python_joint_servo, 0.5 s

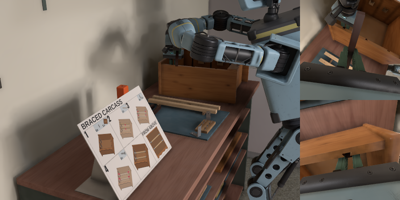R joints 123 15 -113 67 -70 78 -39, 592 -110 152, 0 1 -100, 100 -8 0, 13. L joints 125 39 -94 97 -60 53 -25, 526 48 305, 15 -69 -71, -98 -20 -1, 13. Torso joints 460. Base. Camera 44 1826 750, 32 -88 -36, -94 -33 -2
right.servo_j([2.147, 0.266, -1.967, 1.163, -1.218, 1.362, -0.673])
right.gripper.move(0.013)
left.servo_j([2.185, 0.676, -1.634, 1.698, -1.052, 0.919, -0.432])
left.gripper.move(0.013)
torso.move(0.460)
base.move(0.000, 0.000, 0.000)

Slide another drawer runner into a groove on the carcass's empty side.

right.servo_j([2.136, 0.266, -1.968, 1.164, -1.219, 1.361, -0.673])
right.gripper.move(0.000)
left.servo_j([2.188, 0.674, -1.632, 1.695, -1.051, 0.922, -0.433])
left.gripper.move(0.000)
